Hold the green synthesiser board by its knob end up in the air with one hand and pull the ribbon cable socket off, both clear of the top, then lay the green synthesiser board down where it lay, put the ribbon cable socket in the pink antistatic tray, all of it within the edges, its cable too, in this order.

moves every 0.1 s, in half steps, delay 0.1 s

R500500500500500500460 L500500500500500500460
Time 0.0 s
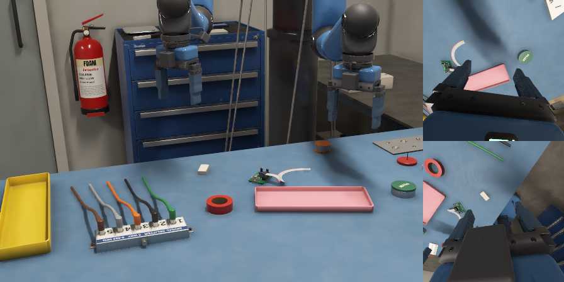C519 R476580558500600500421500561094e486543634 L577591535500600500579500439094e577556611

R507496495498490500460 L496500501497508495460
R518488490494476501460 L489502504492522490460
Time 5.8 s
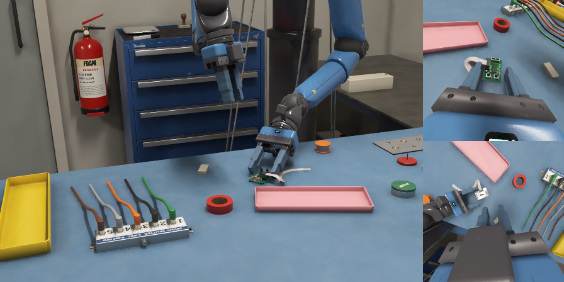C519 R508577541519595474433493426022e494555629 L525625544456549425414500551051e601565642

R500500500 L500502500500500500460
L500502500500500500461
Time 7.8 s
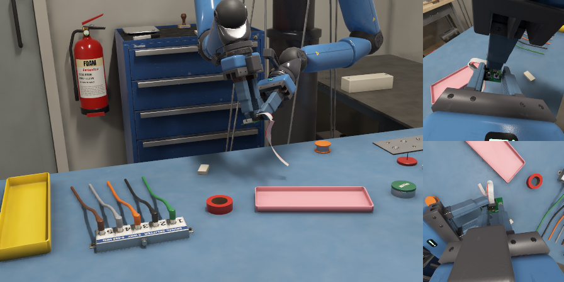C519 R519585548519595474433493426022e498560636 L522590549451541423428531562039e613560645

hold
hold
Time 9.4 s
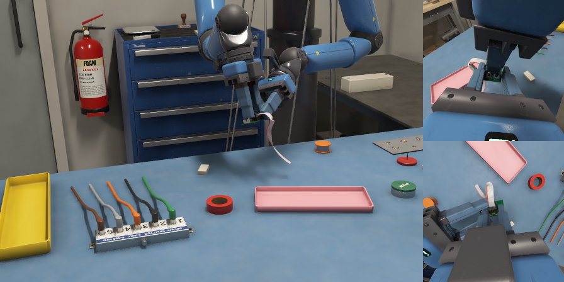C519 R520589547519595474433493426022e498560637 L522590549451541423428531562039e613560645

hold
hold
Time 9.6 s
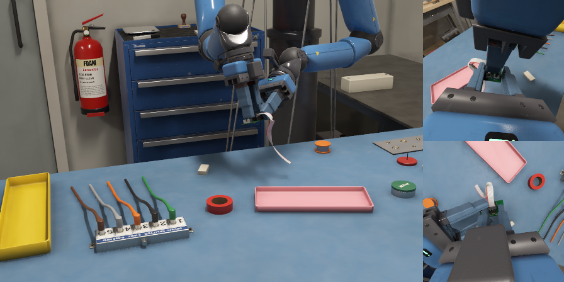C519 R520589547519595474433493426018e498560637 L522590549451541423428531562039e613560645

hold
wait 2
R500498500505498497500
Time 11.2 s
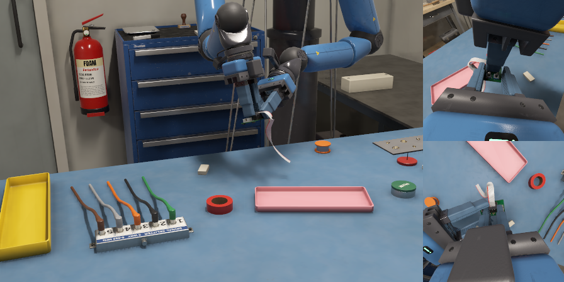C519 R520588547521595476433496426017e498560635 L522589550451541423429532562039e613560645

R500496502490504508500
R501494504483508515500
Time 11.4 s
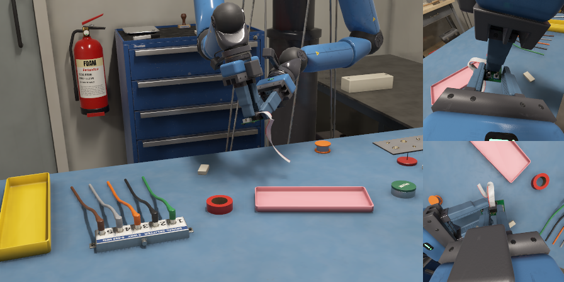C519 R520588547522595479434498425017e498559634 L522589549451541423428532562039e613560645

R500496502483508515500
R500496500495502503500
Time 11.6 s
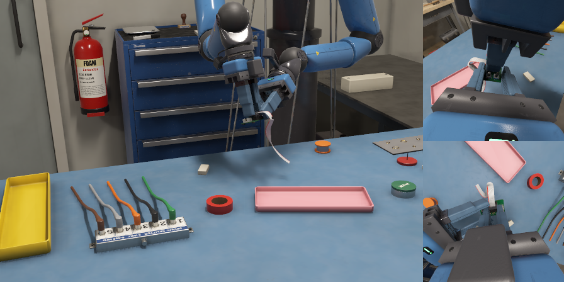C519 R520588547516595472432490427017e499561638 L522589549451541423428531562039e613560645

R498496500508496491500
R496494499515494485500
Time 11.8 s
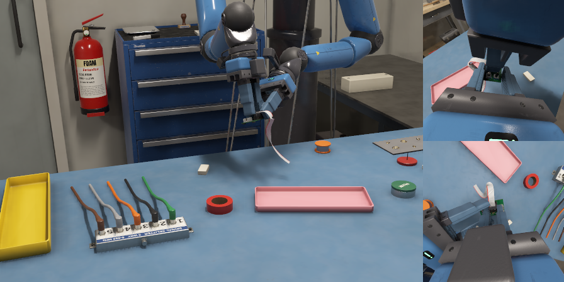C519 R520587548515594470432488428017e499561638 L522589550451541423428532562039e613560645

R496494499515494487500
R500494502502498498500
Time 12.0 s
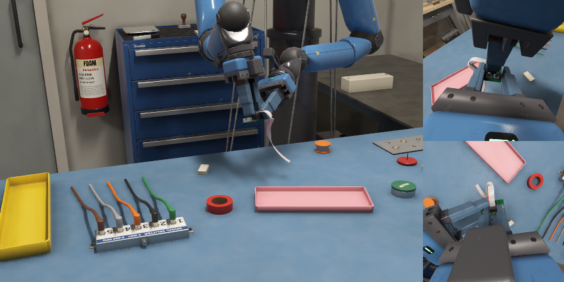C519 R520587547520595475433495426017e498560636 L522589549451541423429532562039e613560645

R502494502490504510500
R501494504483506513500
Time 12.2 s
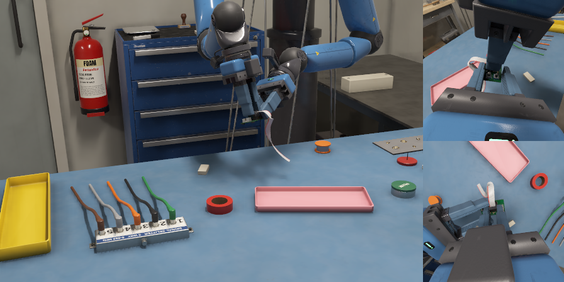C519 R520587547521595477434497425017e498559635 L522589549451541423428532562039e613560645

R500496502485506511500
R498496500495502503500
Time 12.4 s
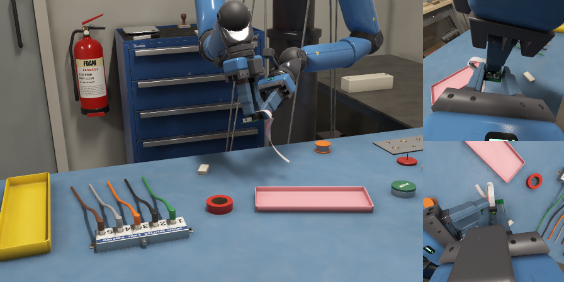C519 R520587548516594471432489427017e499561638 L522589549451541423428532562039e613560645

R498496500505498495500
R496498497507498493500
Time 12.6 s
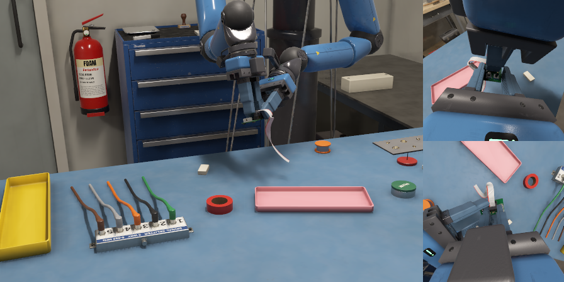C519 R520586548514594469432486428017e499561639 L522590550451541423428532562039e613560645

R500500500
hold
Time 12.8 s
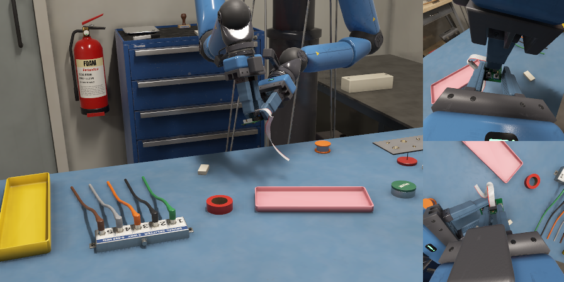C519 R520586547517594472432490427017e499561637 L522590549451541423428531562039e613560645

hold
hold
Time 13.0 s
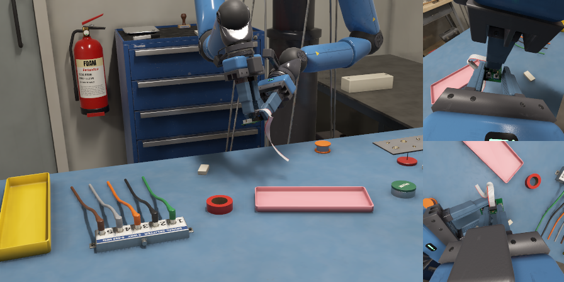C519 R520586547517595472432490427017e499561637 L522590549451541423428531562039e613560645

hold
hold
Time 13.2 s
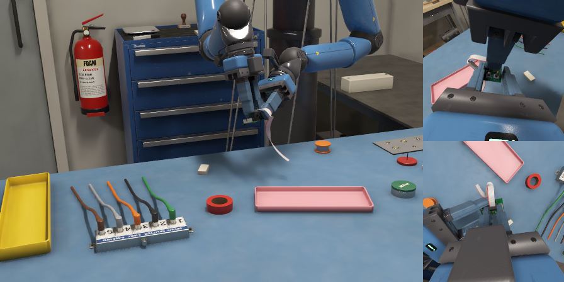C519 R520586548517595472432490427017e499561637 L522590550451541423428531562039e613560645

hold
R492486500 L500512498504498503500
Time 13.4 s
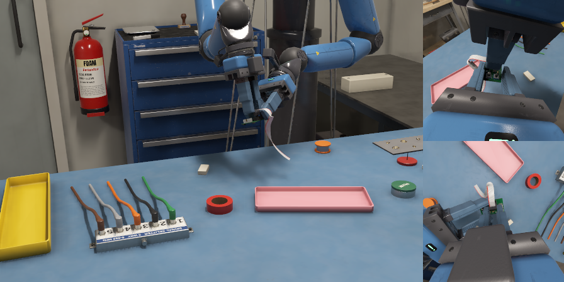C519 R520586548517595472432490427017e499561637 L522590549451541423428531562039e613560645

R488470498 L503524496507494506500
R489460492 L504538493509492508500
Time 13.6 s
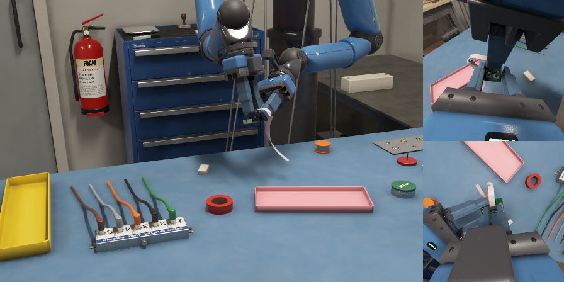C519 R519584548517594472432490427017e498560636 L522592549452542423427529562039e612561645

R493458486502498498500 L506552489512490511500
R499468484 L507564485518486514500
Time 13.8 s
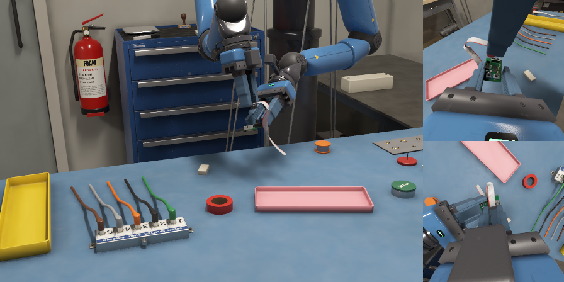C519 R518581547517594472432490427017e498559635 L522595549452543423425526561039e611561644

R505478485503498496500 L507574485521484517500
R506488491 L509576486519486516500
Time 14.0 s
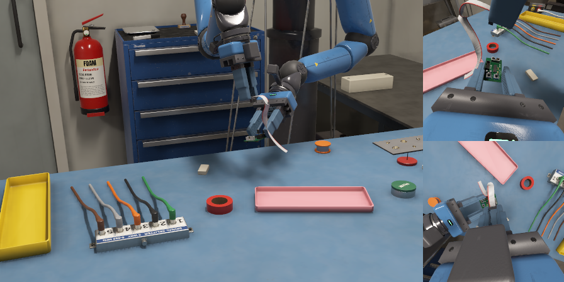C519 R518577545518595473433492426017e498557632 L523602547454545424421518558039e609562644

L509574487518488514500
L506566493513490509500
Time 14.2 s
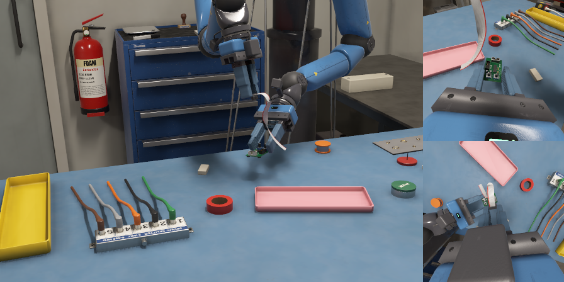C519 R519575544519595474433493426017e498556630 L524613545455548425416506554039e604564644

L503554496507494506500
L500540498
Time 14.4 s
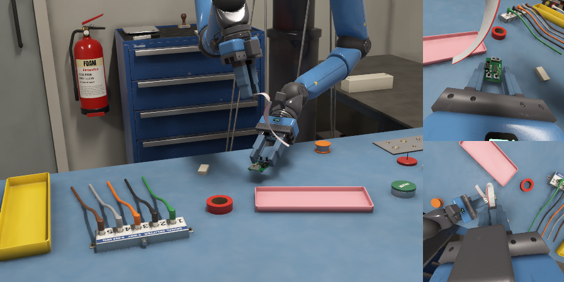C519 R519575544519595474433493426017e498556630 L525618544456550425414502552039e603565643

L500526500502500500512
L500512502
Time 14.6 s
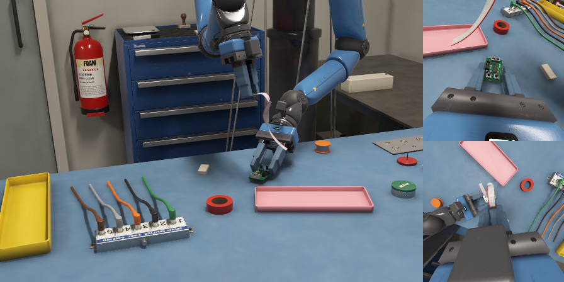C519 R519575544519595474433493426017e498556630 L525623544456550425414500551039e602565642

hold
hold
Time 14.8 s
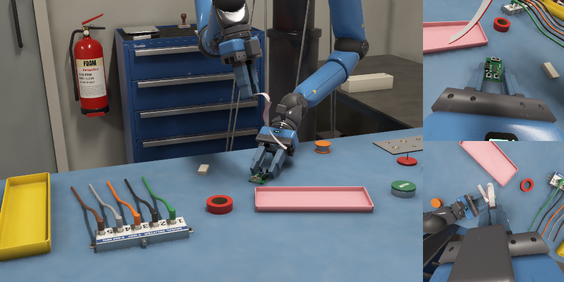C519 R519575544519595474433493426017e498556630 L525625544456550426414500551039e601565642

hold
hold
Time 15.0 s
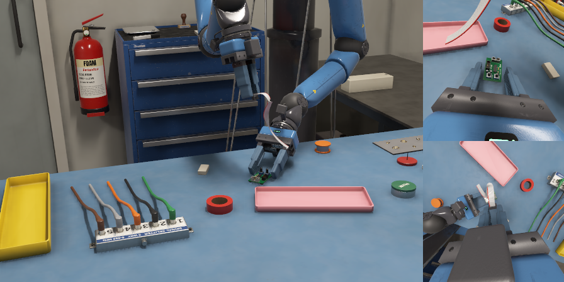C519 R519575544519595474433493426017e498556630 L525625544456550426414500551051e601565642

hold
hold
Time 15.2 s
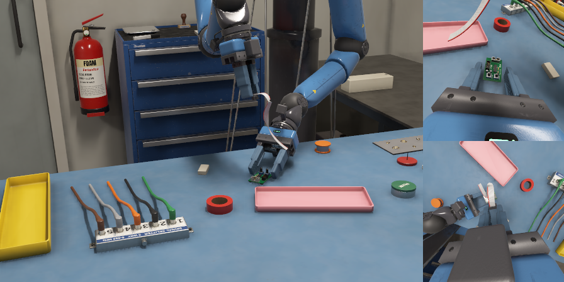C519 R519575544519595474433493426017e498556630 L525625544456550426414500551050e601565642

R517508489499506496500 L506488511
R535516479498512489500 L514470521
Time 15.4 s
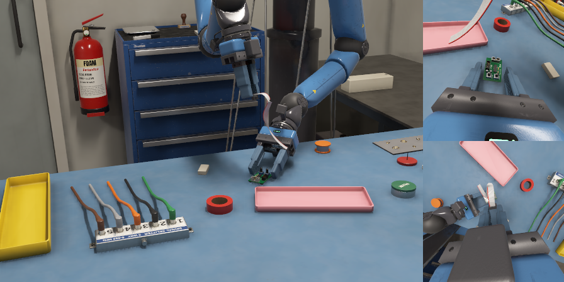C519 R519576544519594474433493426017e499556630 L525624544456551426414500551051e602565642

R551522472497518485500 L522454531498502500500
R560526467495520483500 L529448539
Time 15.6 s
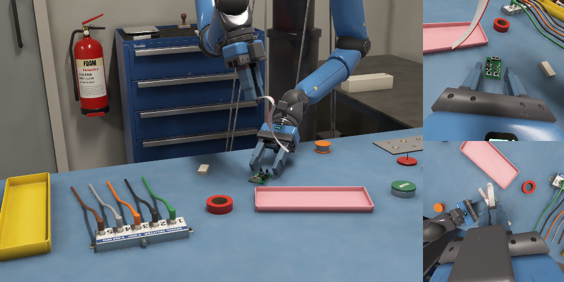C519 R522578541522594473430496429017e499556629 L526622546456551426414500551051e604564644

R566530465494522480500 L536442544
R567532461494522480500 L542438545498500502500
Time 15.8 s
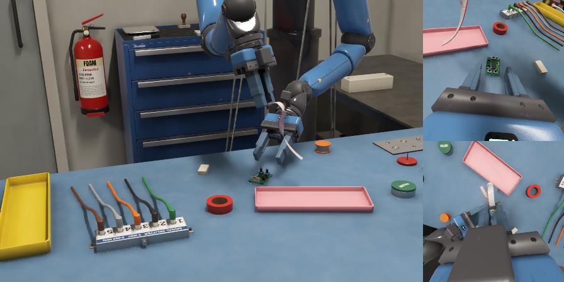C519 R529581538525592470424499435017e501555629 L529616551456550426414501552051e609561648

R567532461494522480500 L540442543497502504500
R563530464494522480500 L535450540
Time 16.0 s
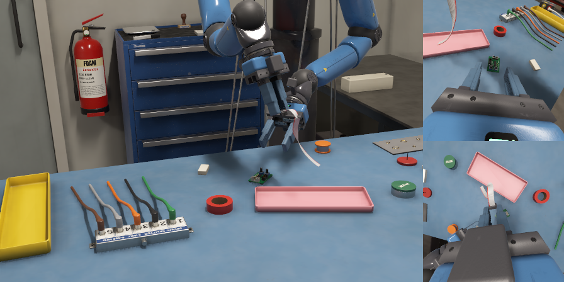C519 R537584534529589466419504441017e503554629 L534609556456550425414501552051e615556652

R555526469495520483500 L528458532
R546520473495516485500 L522468523498500502500
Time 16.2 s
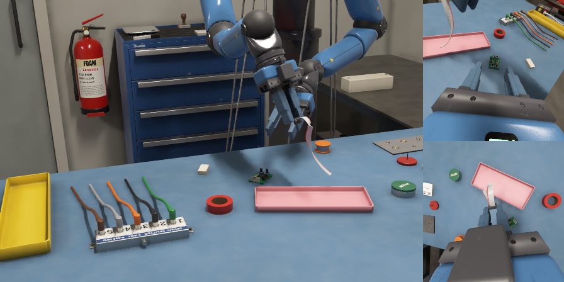C519 R544588530533586462415509448017e505554628 L538603560455549426415500552051e620551657

R535516479496512489500 L512484511
R523512486498508491500
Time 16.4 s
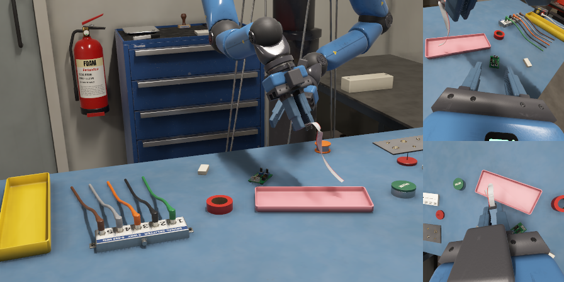C519 R549590527535584458412513454017e507553627 L541600563454548425415500552051e624547658

R511506494
hold
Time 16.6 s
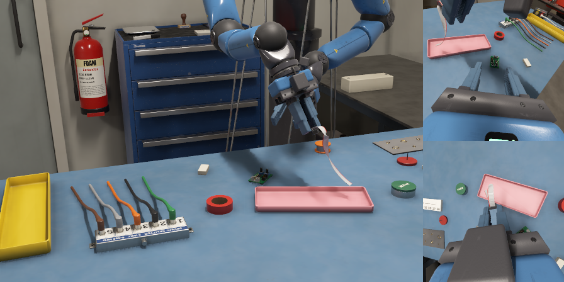C519 R552592525536583457411516456017e508552627 L541599564454548425415500552051e624547659

L500498502
hold
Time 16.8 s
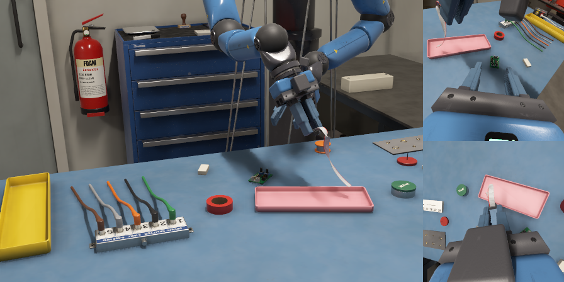C519 R552592525537582456411516457017e508552627 L541599563454548425415500552051e624547659

hold
R497522493500502500500
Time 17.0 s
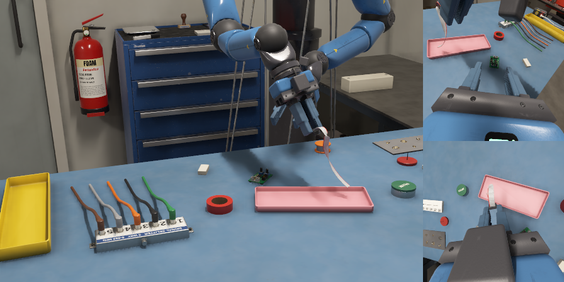C519 R552592525537582456411516457017e508552627 L541599564454548425415500552051e625547658

R493542486
R472546486
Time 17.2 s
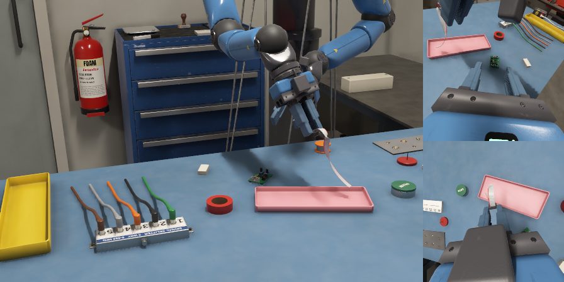C519 R552594524536582456411516457017e508552626 L541599564454548425415500552051e625547658

R449544490
R441548490
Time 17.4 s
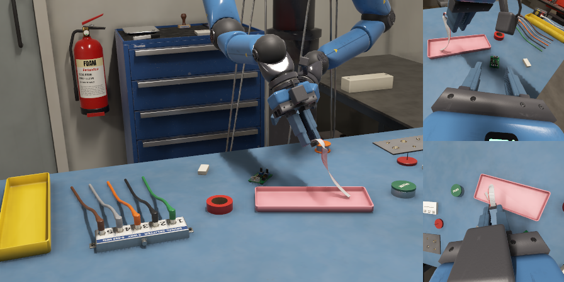C519 R550599522536582456411516457017e507551625 L541599564454548425415500552051e625547658

R441550488
R446552485 L500500500
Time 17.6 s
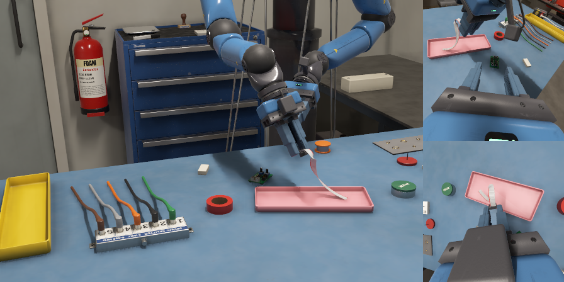C519 R543605521536582456411517457017e504551625 L541599564454548425415500552051e625547658

R453554482
R461554480
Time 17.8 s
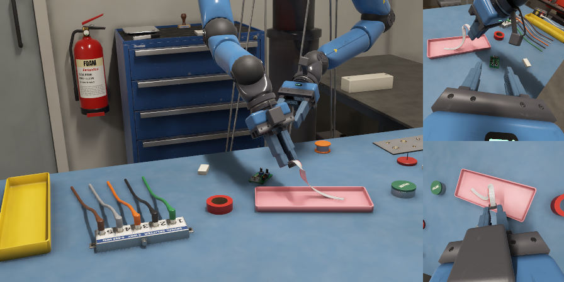C519 R537611520537582456411517457017e502550623 L541599564454548425415500552051e625547658

R471552482500500500500
R482540488
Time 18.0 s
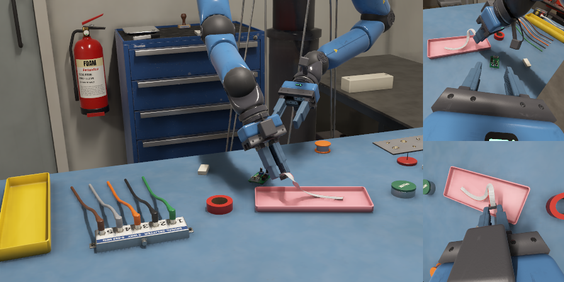C519 R533617517536582456411517457017e501547619 L541599564454548425415500552051e625547658

R493528496
R498514500
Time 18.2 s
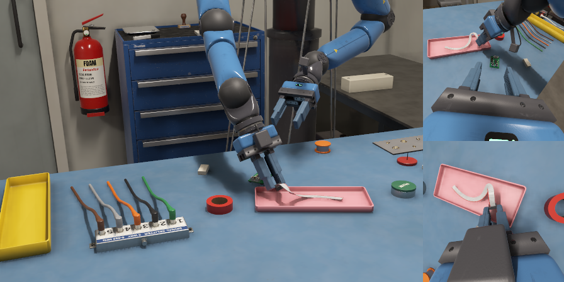C519 R530622516537582456411517457017e500542615 L541599564454548425415500552051e625547658

hold
hold
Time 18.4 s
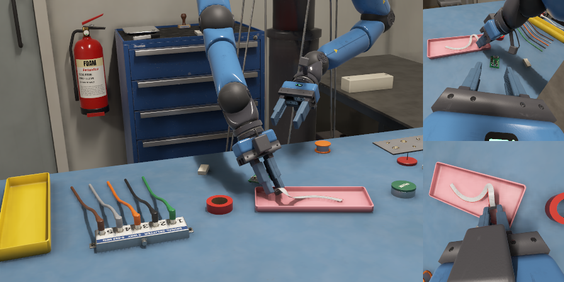C519 R530624516537582456411517457017e500540613 L541599564454548425415500552051e625547658

hold
R500500500500500500510
hold
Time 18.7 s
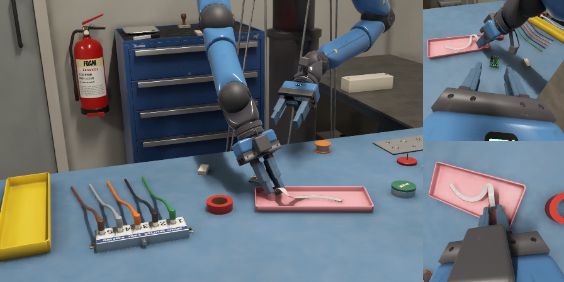C519 R530624516536582456411517457017e500540613 L541599564454548425415500552051e625547658

hold
hold
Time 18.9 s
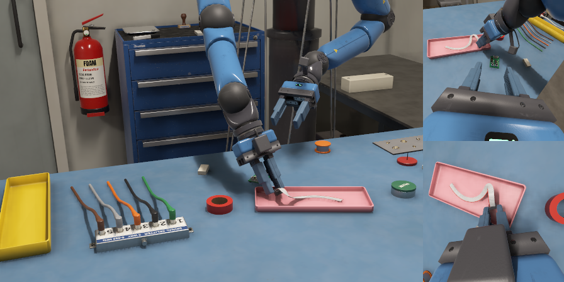C519 R530624516536582456411517457023e500540613 L541599564454548425415500552051e625547658

R500496502
R494482507
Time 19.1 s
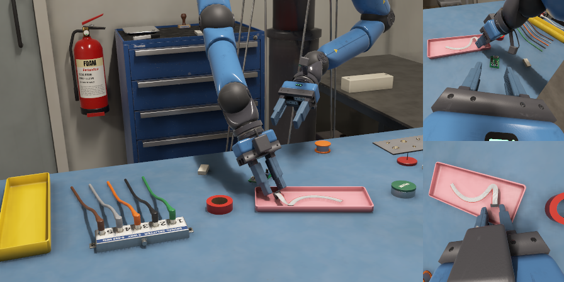C519 R530623516536582456411517457027e500540613 L541599564454548425415500552051e625547658

R489466512
R486448518
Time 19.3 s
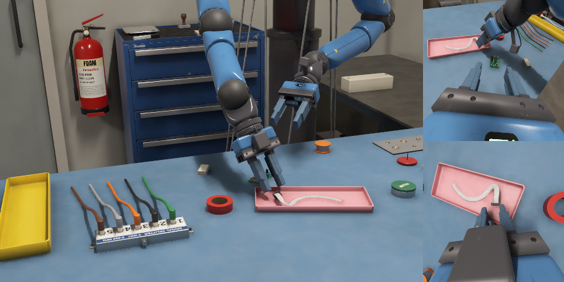C519 R529621516536582456411517457027e500543615 L541599564454548425415500552051e625547658

R483434521
R486428520
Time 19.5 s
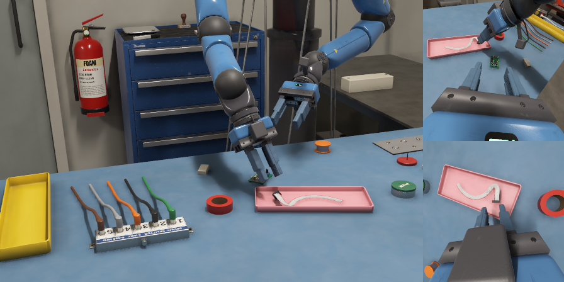C519 R528614518536582456411516457027e499549621 L541599564454548425415500552051e625547658

R489428516
R492440511
